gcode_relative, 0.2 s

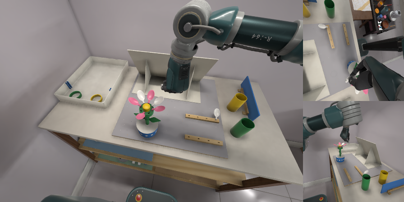R 466 23 264, 44 47 -77, -64 -43 -63, 0, tips 15 37 124, 16 53 125, 6 45 63, -10 42 56, -22 42 51. Base. Camera 128 13 580, 62 13 -78, 21 -98 0

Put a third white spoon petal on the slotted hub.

G91 G1 X-7.4 Y17.7 Z14.3 A0.6 B-0.2 C-11.8 S0.0
M100 (thumb) 1.8 1.1 -0.5
M100 (ring) -0.9 1.6 -0.5
